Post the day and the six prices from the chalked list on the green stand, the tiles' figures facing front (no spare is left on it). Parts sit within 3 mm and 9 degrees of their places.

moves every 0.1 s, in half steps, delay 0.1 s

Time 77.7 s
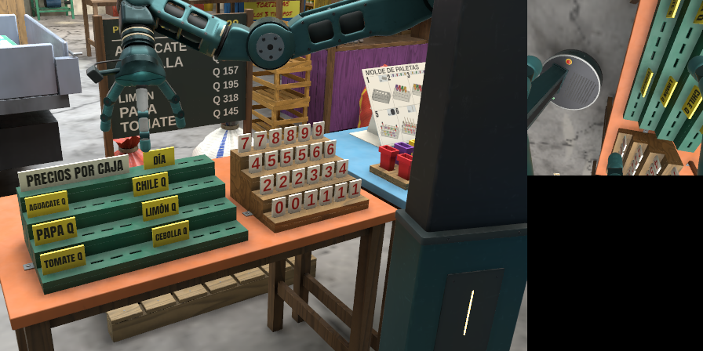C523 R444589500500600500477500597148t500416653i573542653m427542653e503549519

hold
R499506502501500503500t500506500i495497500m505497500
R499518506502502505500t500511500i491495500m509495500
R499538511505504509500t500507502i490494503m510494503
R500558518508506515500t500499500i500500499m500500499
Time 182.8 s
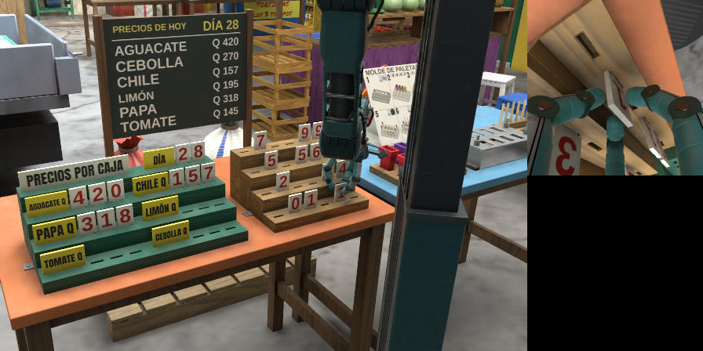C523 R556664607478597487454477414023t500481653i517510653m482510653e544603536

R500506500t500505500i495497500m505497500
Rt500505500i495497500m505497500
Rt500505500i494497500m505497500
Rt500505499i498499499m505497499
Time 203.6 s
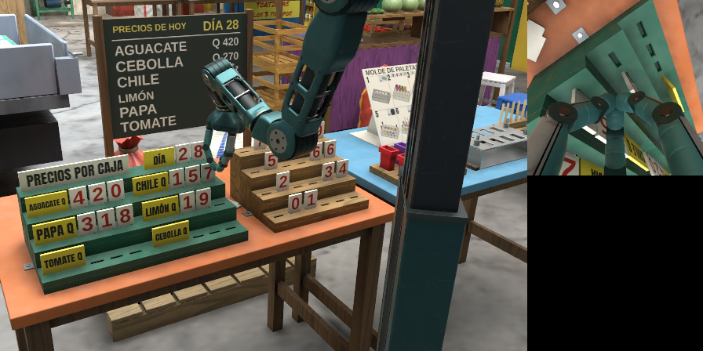C523 R472638581484597480451475417000t500493653i507504653m493504653e516601534

R501466549503500499500t500504497
R499470559506498501500
R495474566510496502500
R489478579512494503500
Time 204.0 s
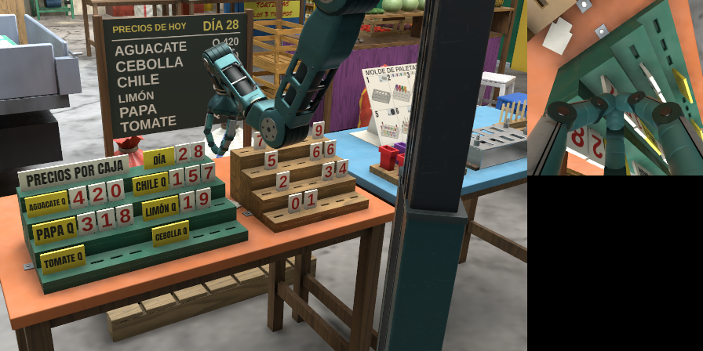C523 R472630591484597483451477416000t500492653i507504653m493504653e512597541

R481478593513494501500
R477476591510494498500
R479478578
R485482559504498497500
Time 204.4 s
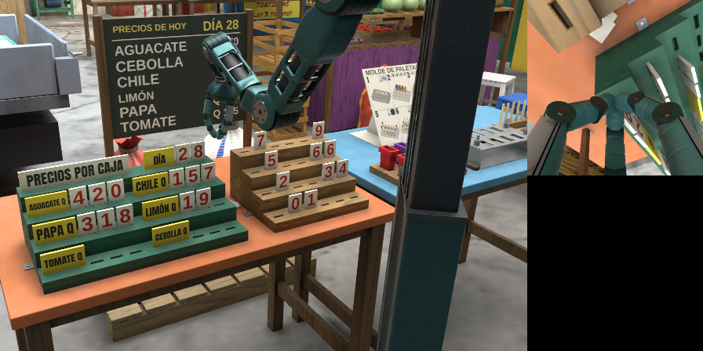C523 R469625610485598489455483412000t500492653i507504653m493504653e507590552

R491486538t500504498
R496492518
R499496506
hold
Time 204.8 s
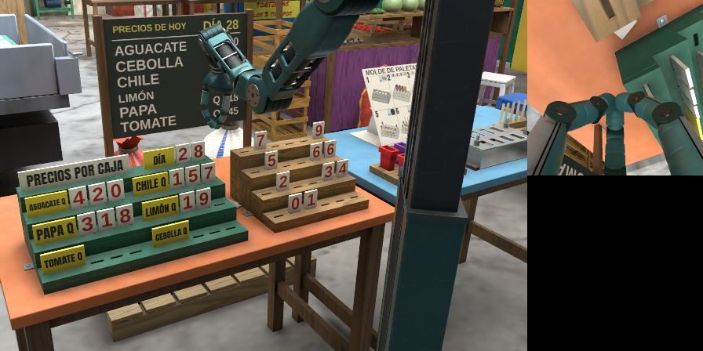C523 R466623619486599490455485412000t500492653i507504653m493504653e503584559

hold
Ri496498498m504497497
Rt500503499i497498499m503498498
Rt500515496i503502504m500500501
Rt500530489i505503506m492504507
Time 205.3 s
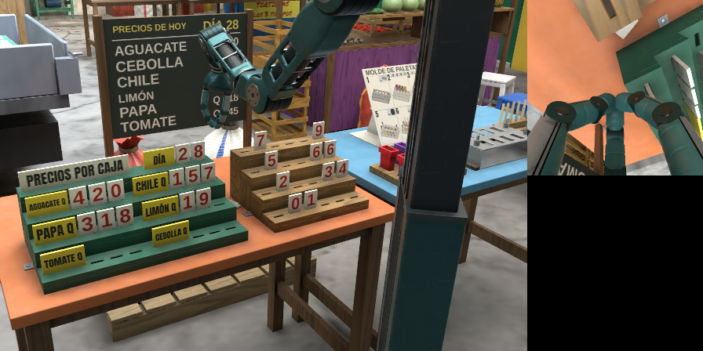C523 R466622620486599490455485412000t500492653i507504653m493504653e503584559

Rt500536484i511507508m486508509
Ri502501503m494504505
Rt500513492i497498500m500500501
Rt500506496i498499500m502499500
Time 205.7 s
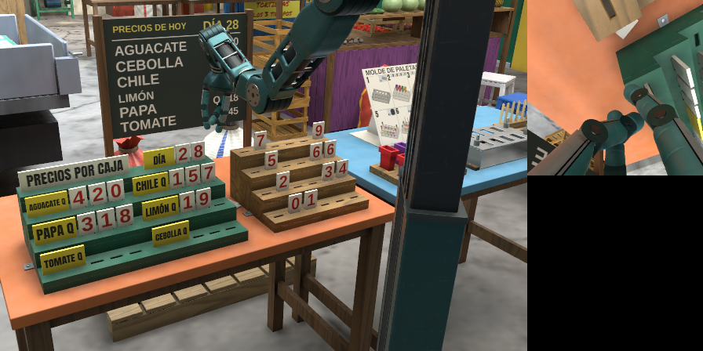C523 R466622620486599490455485412029t500526639i517510662m481511662e503584559

Rt500504497m502499500
Rt500503498
R499500497
R497500496t500500501 B500500498
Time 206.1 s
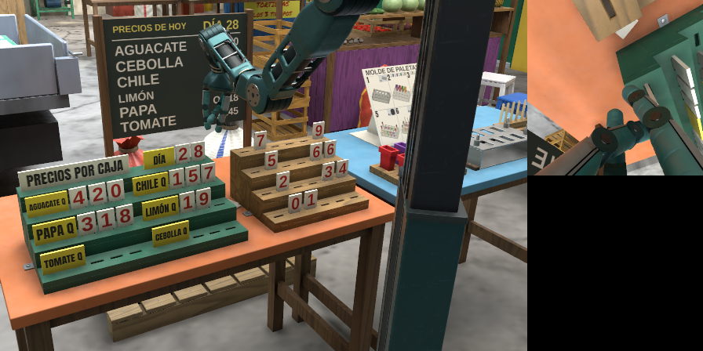C523 R466622620486599490455485412030t500533635i515509662m483510662e503584559

R497500496t500500501 B501500496
R499500497t500502500m501499500 B501500493
R498500495500498500500t500503498 B502500492
R494500493t500501499 B502500490
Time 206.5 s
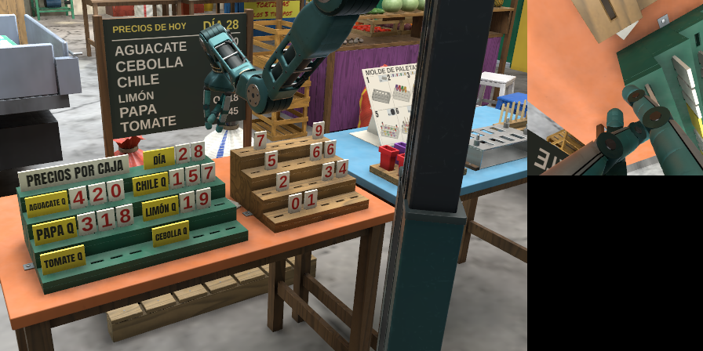C523 R467622620486599491454485412031t500534636i515509662m484509662e503584559

R492500489500496500500 B502500488
R491500487500496500500 B502500487
R490500484500496500500 B503500485
R486500482500494500500 B504500484
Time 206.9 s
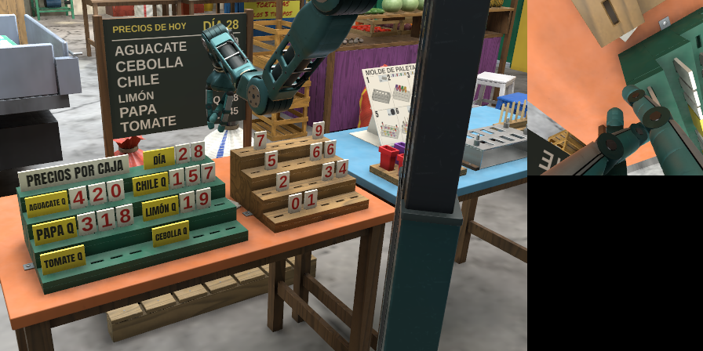C523 R468622621486599491453485413030t500535635i515509662m484509662e504585560

R484500482500494500500 B504500482
R482500478500494500500 B503500482
R480500477500494500500 B503500480
R481500475500492500500 B504500479
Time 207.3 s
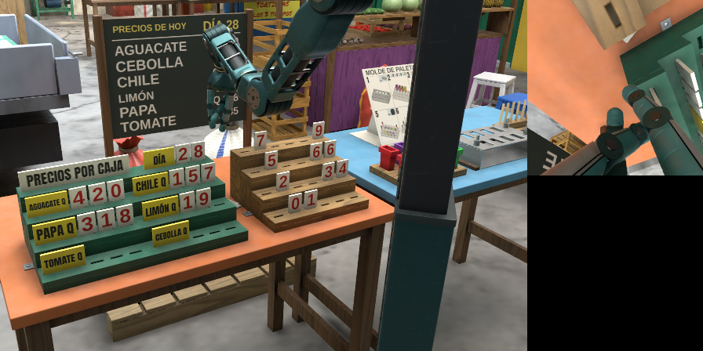C523 R469622622486599491453485413030t500535635i515509662m484509662e504586560

R480500473500492500500 B505500478
R476500471498492499500 B505500477
R473500472498492499500 B505500476
R473500472500490500500 B504500476
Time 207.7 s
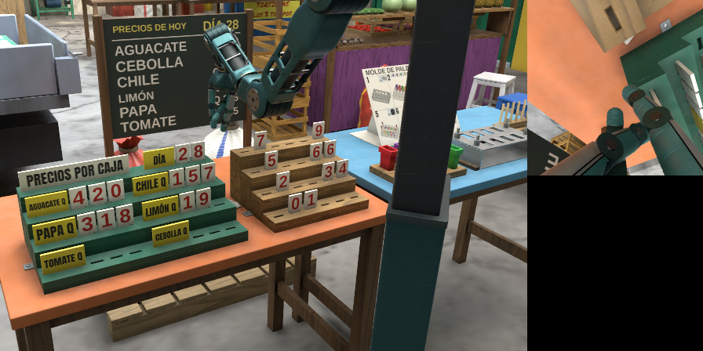C523 R470622622486599491452485414030t500535635i515509662m484509662e504588561

R475500468500490500500 B504500476
R476500467500490500500 B505500476
R473500468500490500500 B505500476
R471500468500490500500 B505500476
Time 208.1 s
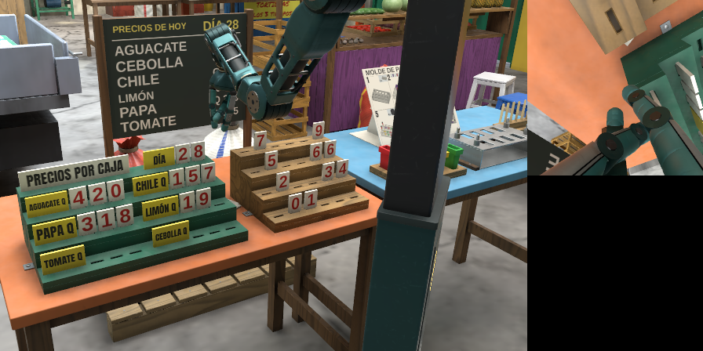C523 R471622622486599491452485413030t500535635i515509662m484509662e503589562

R470500470499490502500 B505500476
R471500468499490502500 B505500476
R472500469500492500500 B504500477
R474500470500492500500 B504500478
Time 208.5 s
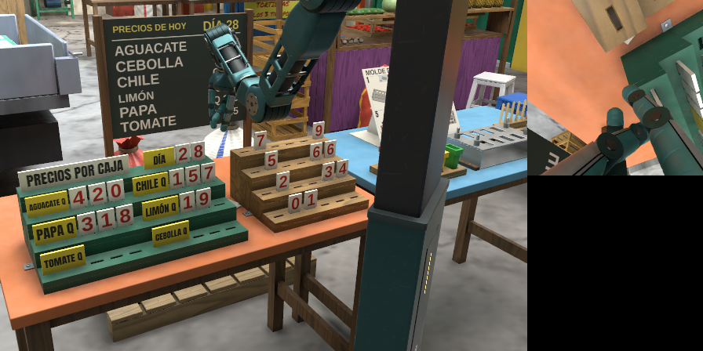C523 R470622622486599491452485413030t500535635i515509662m484509662e503591562

R474500470500490500500 B504500478
R472500469500490500500 B504500479
R473500472498492499500 B504500481
R474500475498492499500 B504500482
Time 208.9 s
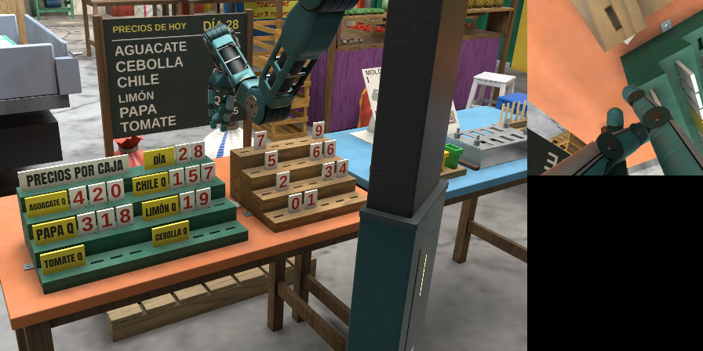C523 R470622622486599491452486413030t500535635i515509662m484509662e503592563

R476500476499492502500 B503500483
R478500476499492502500 B503500485
R480498477500494500500 B503500487
R481498480500494500500 B502500488
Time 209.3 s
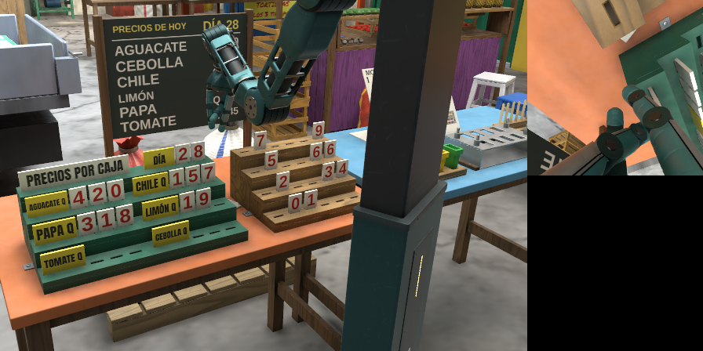C523 R468622621486599490453485413030t500535635i515509662m484509662e502593563

R482500483500494500500 B502500490
R487500485500496500500 B502500491
R488500488500496500500 B501500493
R489500490500496500500 B500500495
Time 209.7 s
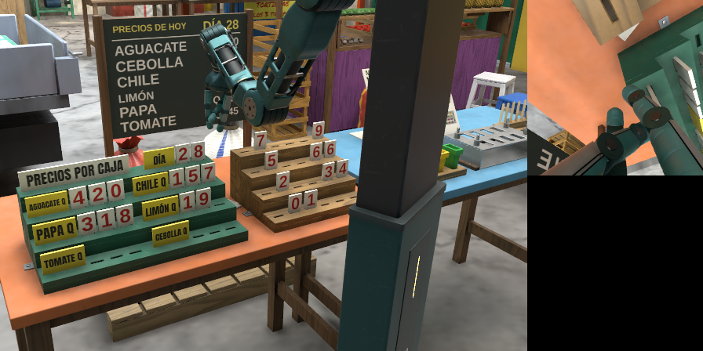C523 R467622621486599491454485413030t500535635i515509662m484509662e502593563

R491500491
R493500492500498500500
R494500495
R493500497500498500500
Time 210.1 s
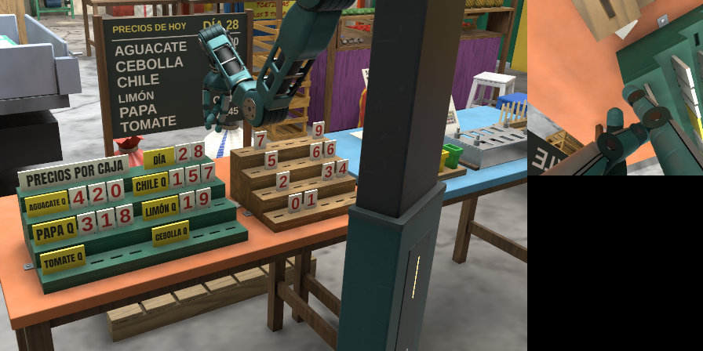C523 R466622619486599491455485412030t500535635i515509662m484509662e501593562

R496500498
hold
hold
hold
R500500500499498497500
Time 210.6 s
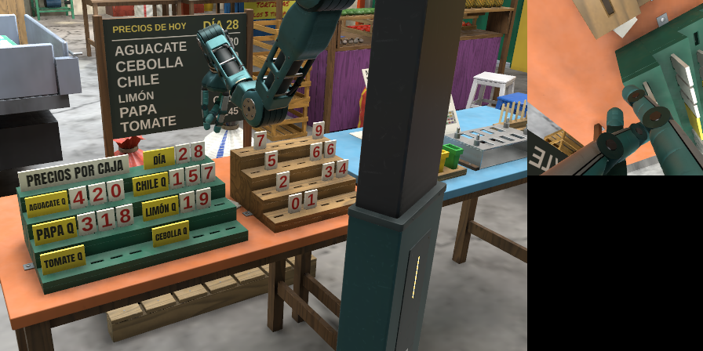C523 R466622619486599490456485412030t500535635i515509662m484509662e501593562

R500502500497496496500
R501502503495496496500
R501502503494496493500
R501502503493494492500
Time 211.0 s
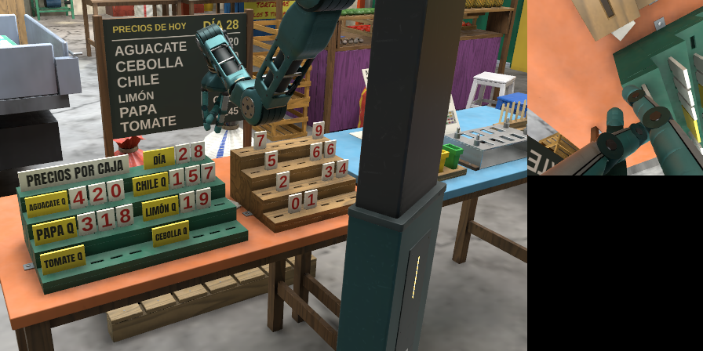C523 R466623619490599488457484411030t500535635i515509662m484509662e500593563

R501504503493494492500
R503504504493494492500
R501502503494494490500
R501502503494494490500
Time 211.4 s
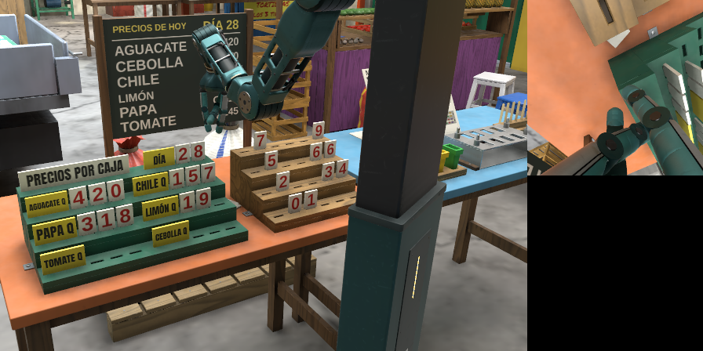C523 R466623620496598482461482410030t500535635i515509662m484509662e498590566

R499504502493494492500
R501504503493496492500
R502504501493496492500
R501502503493494492500
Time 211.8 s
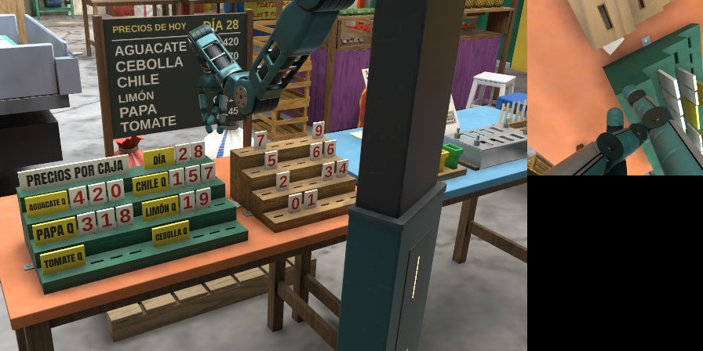C523 R467624620504597476463479410030t500535635i515509662m484509662e496588568

R499502502493494492500
R499504502493494492500
R499504502494494493500
R499502502494494493500
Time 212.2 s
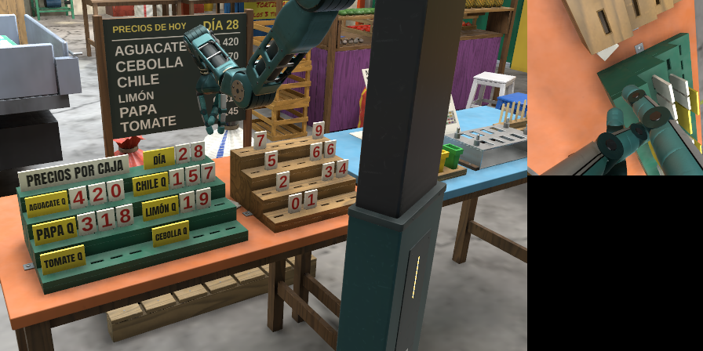C523 R467625620510595471466476409030t500535635i515509662m484509662e494585571

R499502502493496492500
R501502503493496492500
R502502501493494492500
R499502502493494492500
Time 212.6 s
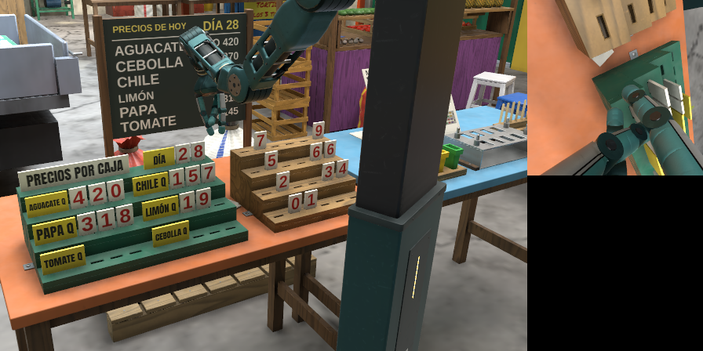C523 R467625620517593466467473409030t500535635i515509662m484509662e492582573

R499502502494494490500
R500502500494494490500
R500500500494496493500
R502500501494496493500
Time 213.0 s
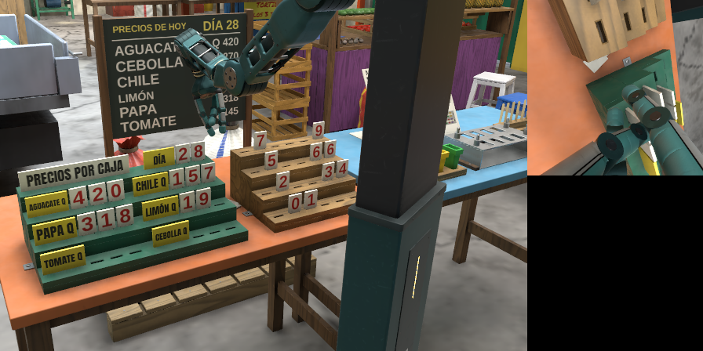C523 R467626620525589462469470410030t500535635i515509662m484509662e489578575

R501502503493494492500
R500502500493494492500
R500500500494496493500
R502502501494496493500
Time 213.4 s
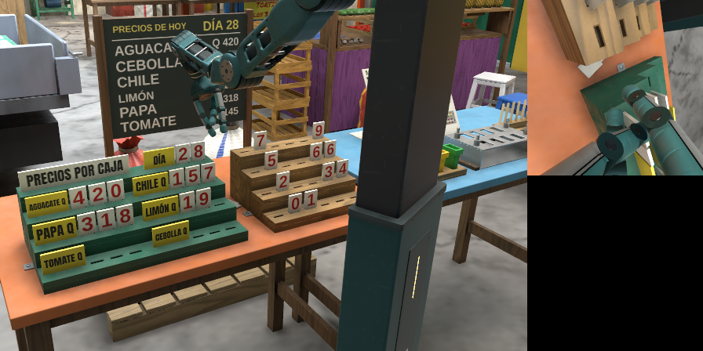C523 R468626620531586459471467410030t500535635i515509662m484509662e487575577

R502500501494496493500
R502500501494494493500
R501500498494494495500
R501500498494496495500
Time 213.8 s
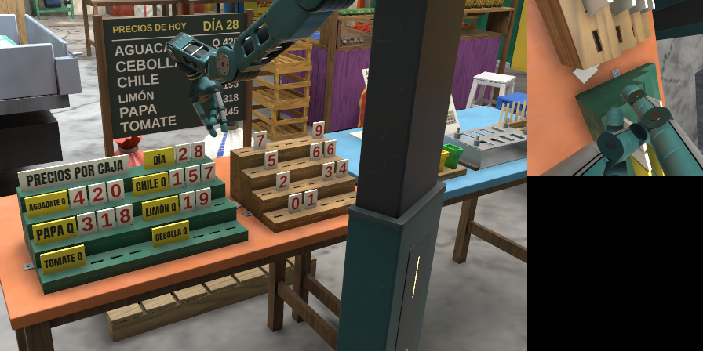C523 R468626621537582456473465410030t500535635i515509662m484509662e484571579

R503502499494496493500
R502500501494494493500
R503500499494494493500
R503500499496496494500
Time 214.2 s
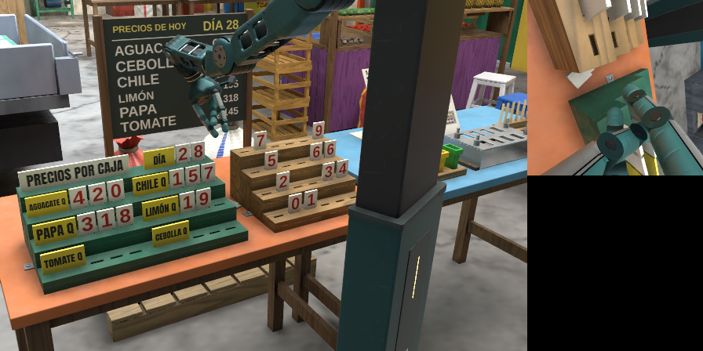C523 R469626620543578454474462411030t500535635i515509662m484509662e482567581

R503502499497496496500
R500500500497496496500
R501500498
R500500500498500499500
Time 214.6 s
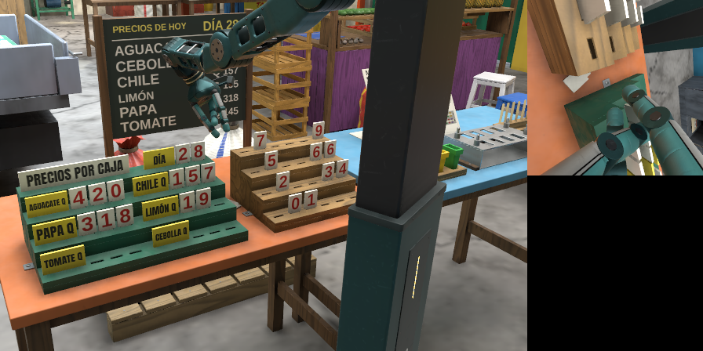C523 R470626620547575453475460412030t500535635i515509662m484509662e480563582

hold
R500500500500500500500
hold
hold
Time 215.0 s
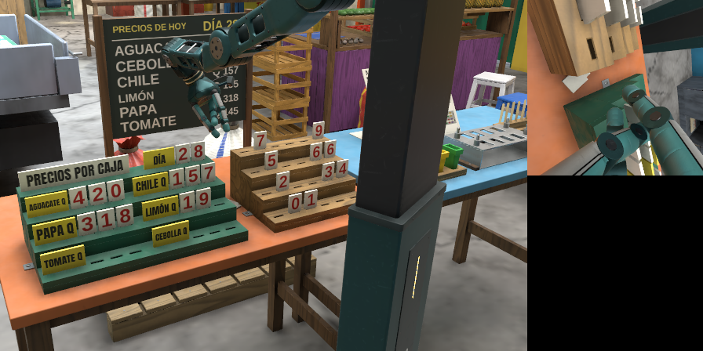C523 R470626620547575453475460412030t500535635i515509662m484509662e480562583

hold
R500506500e500506500
R500520500e500518500
R500534500e499530502
R499546502e496532503
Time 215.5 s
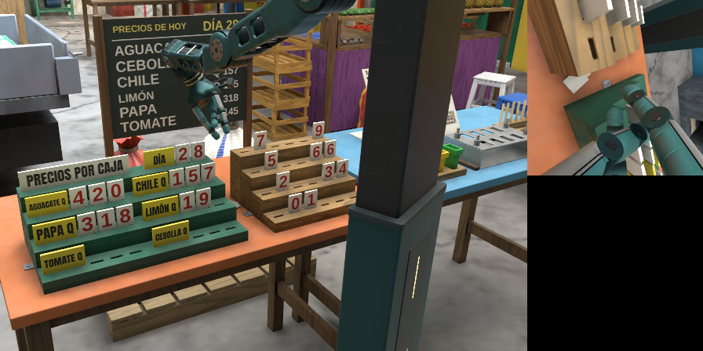C523 R470628620547575453475460412030t500535635i515509662m484509662e480564582

R499552502e496532505
R500546500e499538502
R500540500e500538500
R500536500e500540500
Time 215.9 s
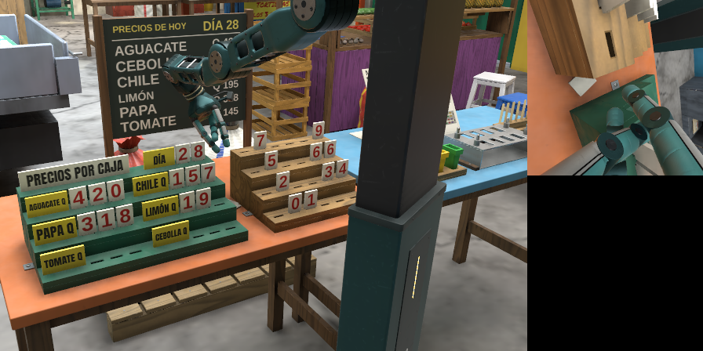C523 R470639620547575453475460412030t500535635i515509662m484509662e480572583

R500536500e500542500
R500540500e500542500
R500542500e500540500
R500540500e500538500
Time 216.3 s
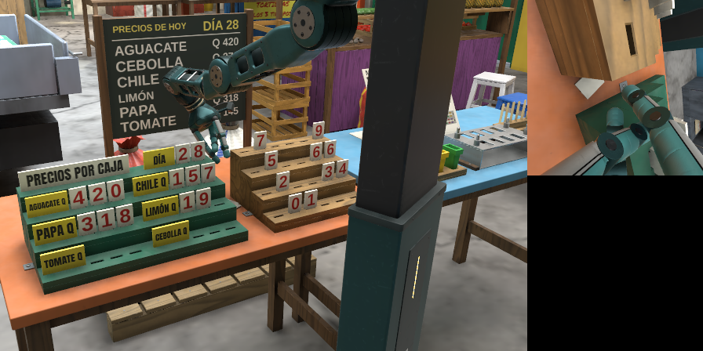C523 R470647620547575453475460412030t500535635i515509662m484509662e480580583

R500538500e500538500
R500538500e500540500
R500534500e501546498
R500524500e503548495
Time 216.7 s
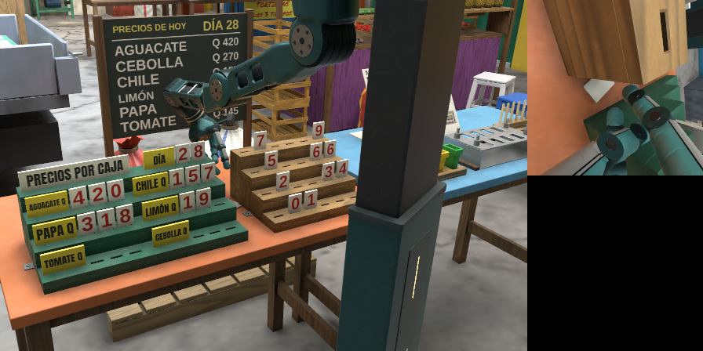C523 R470656620547575453475460412030t500535635i515509662m484509662e480589583

Re502528496
hold
hold
hold
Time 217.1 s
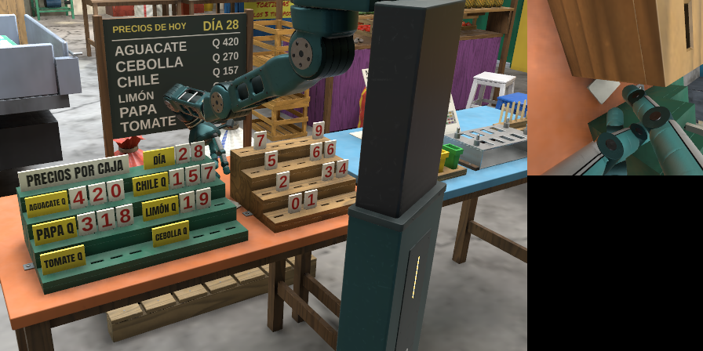C523 R470659620547575453475460412030t500535635i515509662m484509662e480595582

hold
R504506497498500499500
R510510494496498498500
R515514487494498499500
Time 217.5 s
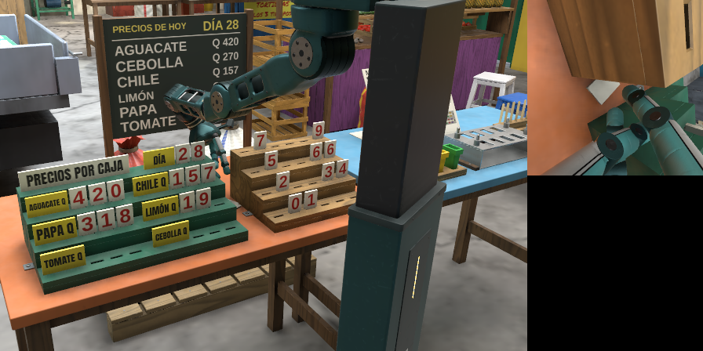C523 R470659620547574453475460412030t500535635i515509662m484509662e480595582

R518516484494500499500
R520516485494500499500
R518516486
R513530486498500499500
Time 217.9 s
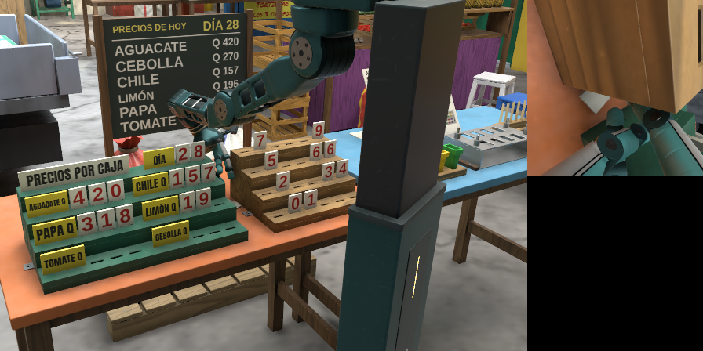C523 R474662617548572450476456414030t500535635i515509662m484509662e483600581

R510544487
R507544490
R503536493
R502520496
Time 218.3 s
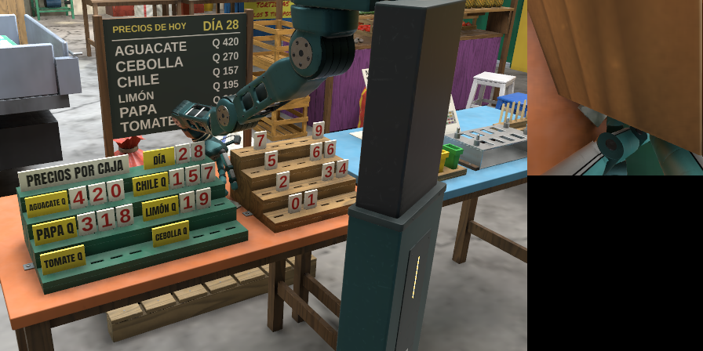C523 R476670614548571449475455414030t500535635i515509662m484509662e484603579

hold
hold
hold
R501504498
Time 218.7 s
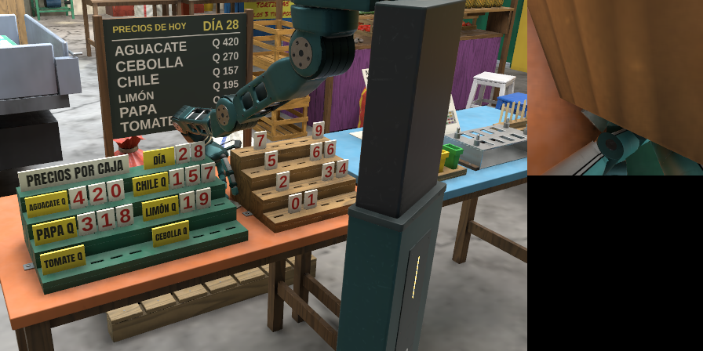C523 R476672614548571449475455414030t500535635i515509662m484509662e484602580

R500508496
R500510496
R501510498
hold
